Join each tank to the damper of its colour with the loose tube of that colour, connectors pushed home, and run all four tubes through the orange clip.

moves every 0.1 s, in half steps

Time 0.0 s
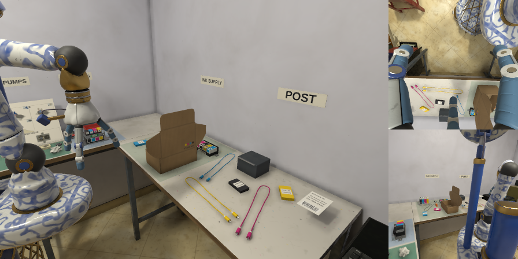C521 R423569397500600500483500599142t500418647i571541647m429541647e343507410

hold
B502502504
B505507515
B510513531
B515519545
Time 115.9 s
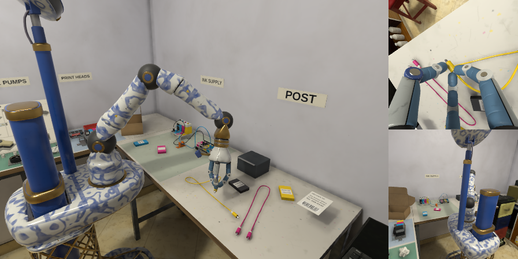C521 R522625437488594469536533587010t500479647i509505645m492503645e459525464

R487480549511560496500
R485480549509558495500
R485480549507558495500
R486480550505558497500
R488482551503556500500
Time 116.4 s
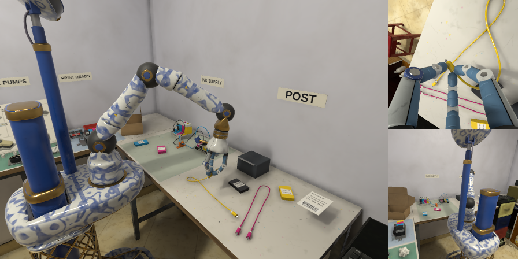C521 R518620452480597484578526557010t500479647i509505645m492503645e458524467

R487482553499556504500
R487482553497558508500
R488482551497558510500
R488482551497556513500
R487482549498556516500
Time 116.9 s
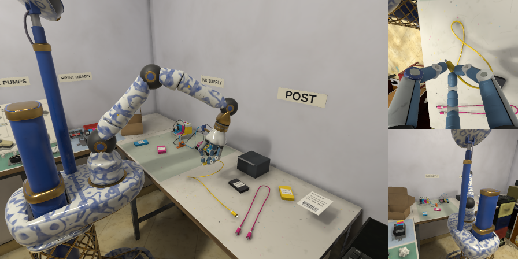C521 R514615466466594496593534510010t500479647i509505645m492503645e459526472

R489484547501554521500
R491486547503552525500
R491490544506552528500
R490492545509552527500
R490492543512552527500
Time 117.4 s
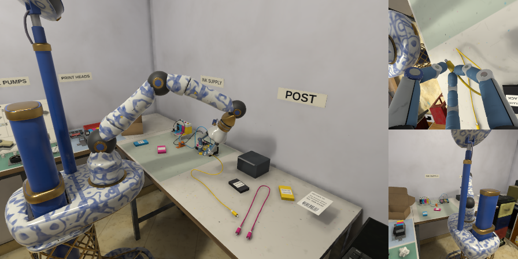C521 R511611480449583521577555469010t500479647i509505645m492503645e466532472

R488494544513552525500
R487496543517550524500
R487498543518550522500
R485498552516546518500
R481500566515536514500
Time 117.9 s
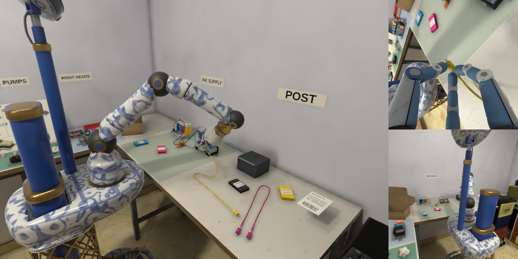C521 R508610494450567555545574450010t500479647i509505645m492503645e467533469

R474502589509522507500
R472504605506508502500
R469506615
R467510617
R467520611
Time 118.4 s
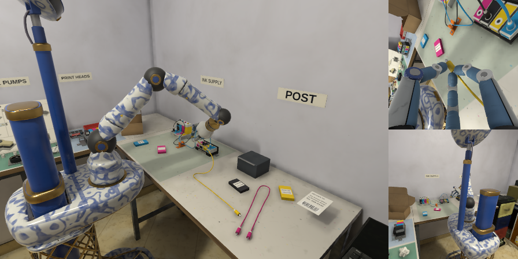C521 R500612523452564560541577450010t500479647i509505645m492503645e461529477

R463532609
R458546602493500492500
R456554595482500484500
R456556585474500477500
R459552575473500476500
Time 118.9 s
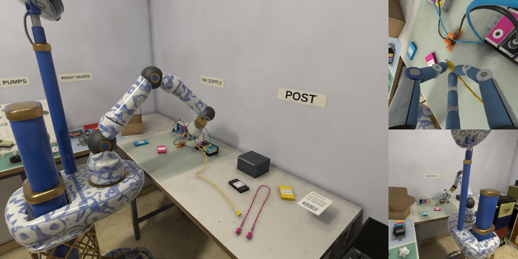C521 R490626549460577549549564441010t500479647i509505645m493503645e456529491

R464544559476500479500
R471536543482500484500
R482522524489500491500
R493508509495500496500
hold
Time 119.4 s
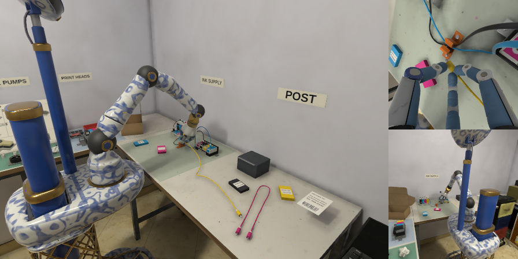C521 R485633557467586540555551434010t500479647i509505645m492503645e449529500

hold
hold
hold
hold
hold
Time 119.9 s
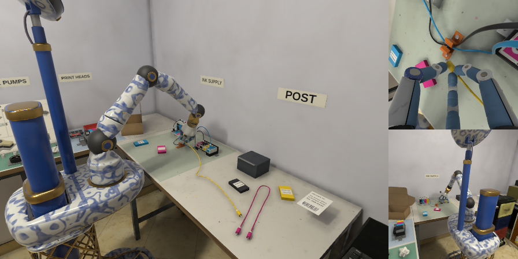C521 R485633557467586540555551434010t500479647i509505645m493503645e449529500

hold
hold
hold
R499500502
R490502515505498504500
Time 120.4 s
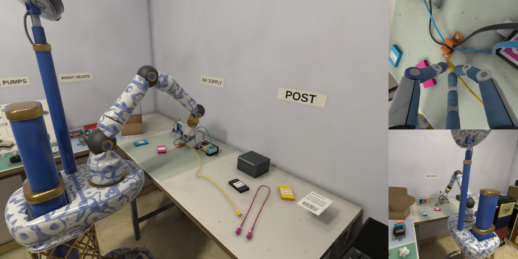C521 R484633558466585541554553435010t500479647i509505645m492503645e449530500

R480504532509498507500
R474506543513496510500
R472504549517496511500
R472504552519496512500
R474506553516496512500e514526518
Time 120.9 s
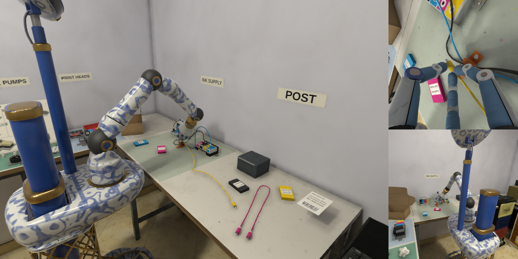C521 R477634570458576550551565444010t500479647i509505645m492503645e453534502

R477510553516498512500
R479518547517498511500
R488530529512498507500
R496538512
R498536503502500501500
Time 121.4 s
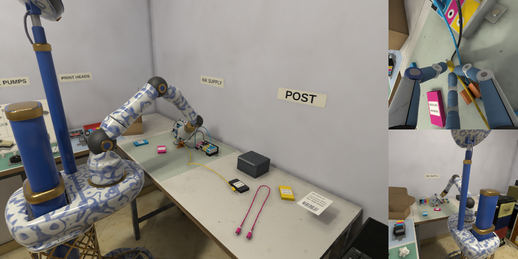C521 R474641579452568555547573451010t500479647i509505645m492503645e457542506

R498528499502498501500
R497516498500488500500
R495506496500474500500
R495502493500468500500
R495500491500468500500
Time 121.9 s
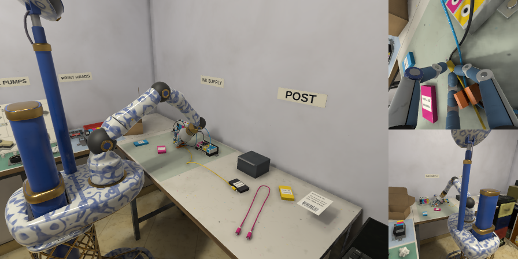C521 R472644578442567546555574461010t500479647i509505645m492503645e460548509

R495498491500468500500
R493500492500468500500
R495500493500470500500
R495500493500472500500
R498500496500482500500
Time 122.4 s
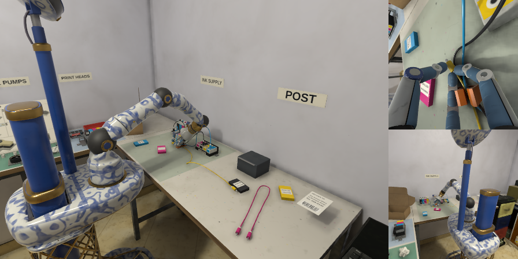C521 R471644575432568528564574478010t500479647i509505645m493503645e462556512

hold
hold
R483492502500508500500
R464484507500516500500
R445482518500522500500
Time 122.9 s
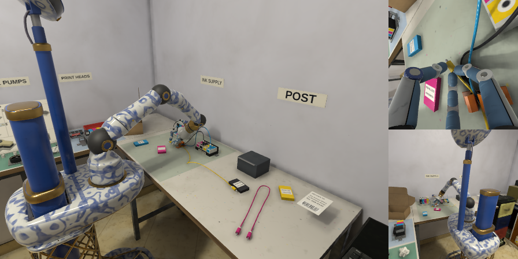C521 R466642577434568533562574474010t500479647i509505645m493503645e460552512

R435486531500528500500
R430490544500530500500
R431492555500532500500
R438494566500534500500
R446494572500534500500e458480518
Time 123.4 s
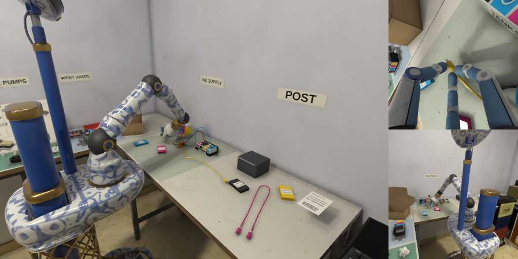C521 R449640592446568550552574456010t500479647i509505645m493503645e450541512

R454492576500532500500
R460490578500532500500
R472484577502532501500
R485480575503530500500
R492482565501524498500
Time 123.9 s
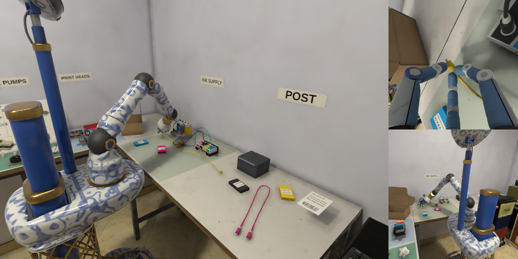C521 R441636612462568563538574444010t500479647i509506645m493503645e441539518

R495484552501518498500
R499488530501512498500
hold
R502498501
hold
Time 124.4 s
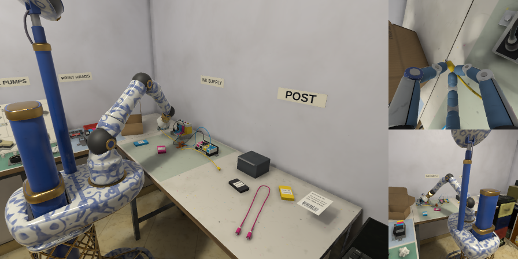C521 R441635618467568566534573441010t500479647i509506645m493503645e438539520

hold
hold
hold
R505486491495492493500
R509474482490484484500
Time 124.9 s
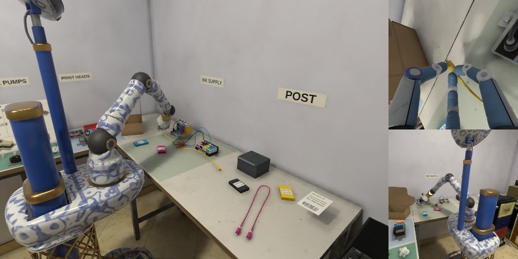C521 R442633617467570563539571441010t500479647i509506645m493503645e437538520

R516472480485476473500
R521480483480468464500
R524484486479464458500
R523488487478464457500
R523490487479464456500
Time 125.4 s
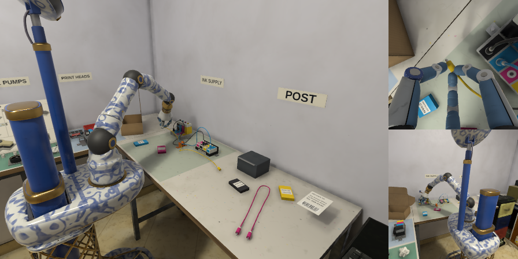C521 R448629611479589539576540449010t500479647i509506645m493503645e427536522

R521492489482464455500
R520494488483464454500
R518494486484464455500
R518494486487464455500
R518494486487462455500
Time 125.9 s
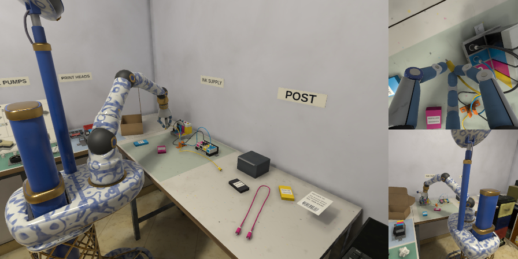C521 R455627607508597523597498476010t500479647i509506645m493503645e416536525

R518496486487462455500
R521498486490462454500
R522498484492460455500
R522498484493458457500
R525500484495458458500
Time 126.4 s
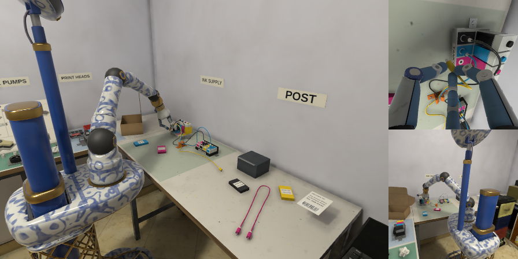C521 R461626603538589524590458514010t500479647i509506645m493503645e405534524

R527500485495458458500
R530502488495456458500
R533502490495456461500
R536504490496460466500
R536506493497466472500
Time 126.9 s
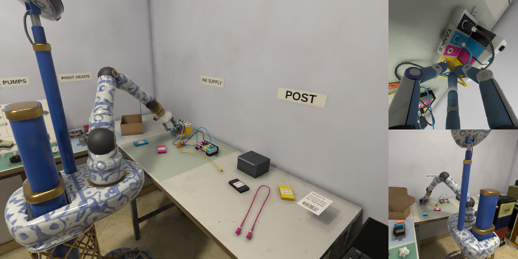C521 R471627600554574539558433547010t500479647i508506645m493503645e397533522

R538506497498476480500
R540504498499488489500
R527502498
R508500499501500498500
hold
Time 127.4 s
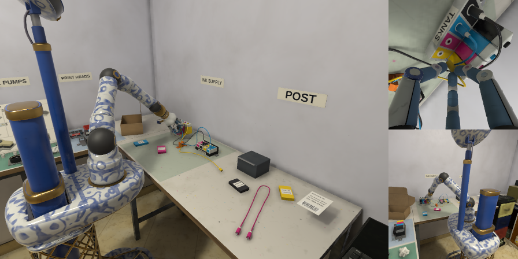C521 R477627600556571543548430552010t500479647i508507645m493503644e399534524

hold
R501500498500500500500
hold
hold
R498504499501506506500
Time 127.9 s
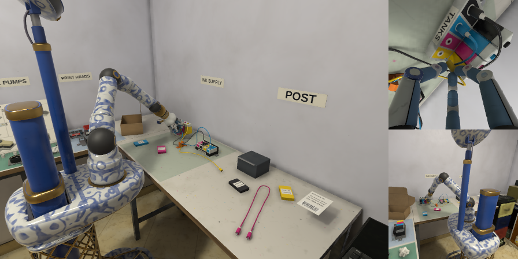C521 R477627600556571543549430552009t500479647i508507645m494502644e398534524

R500508497503510510500
R501510498503510512500
R500508500503510512500
R500510500
R500512497502504504500
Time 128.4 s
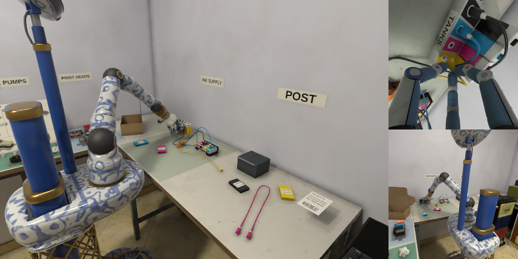C521 R477630600553574540559433546009t500479647i508507645m494502644e402534524

R500512497
R500512500500500500500
R499510502
R496508502499500502500
R497504500489500514500
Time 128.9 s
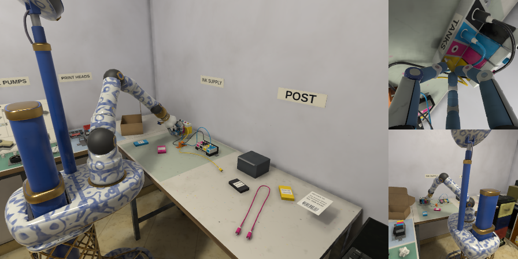C521 R476633600552576539561435546010t500479647i508508645m493503644e402535525

R500502500479500527500
R504500501475500532500
R503496502474500533500
R503496502474500533500
R504498501477498533500
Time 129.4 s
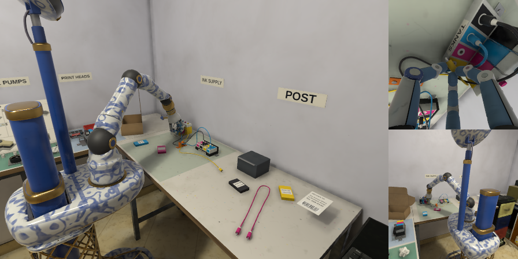C521 R476633600527594519575467557010t500479647i508508645m494503644e425536522

R500500500486498522500
hold
hold
hold
R503500500
